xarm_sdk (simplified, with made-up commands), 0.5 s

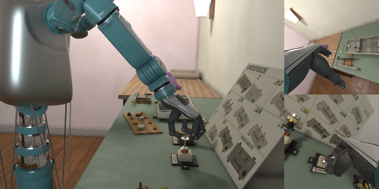R 157 -727 65, 0 0 -100, 36 -93 0, 10, tips 17 29 107, 18 63 108, 6 45 65. L 464 -91 347, 0 0 -100, -100 0 0, 96, tips 15 12 123, 21 -106 124, 4 -106 125. Base. Camera -416 -1132 332, 69 70 -19, 72 -70 2
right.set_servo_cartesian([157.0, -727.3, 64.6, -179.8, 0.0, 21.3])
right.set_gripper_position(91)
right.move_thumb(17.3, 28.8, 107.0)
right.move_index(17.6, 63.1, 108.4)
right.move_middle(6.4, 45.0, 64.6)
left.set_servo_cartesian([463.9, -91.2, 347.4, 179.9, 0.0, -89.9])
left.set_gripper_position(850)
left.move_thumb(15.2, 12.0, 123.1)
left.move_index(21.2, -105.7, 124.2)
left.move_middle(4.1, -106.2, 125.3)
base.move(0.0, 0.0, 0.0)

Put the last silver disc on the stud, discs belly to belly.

right.set_servo_cartesian([156.8, -727.2, 41.6, -179.8, 0.0, 21.2])
right.set_gripper_position(0)
right.move_thumb(16.5, 31.3, 105.0)
right.move_index(18.7, 58.1, 106.4)
right.move_middle(6.5, 45.1, 64.5)
left.set_servo_cartesian([463.9, -91.2, 347.3, 179.9, 0.0, -89.9])
base.move(-0.1, 0.2, 0.0)
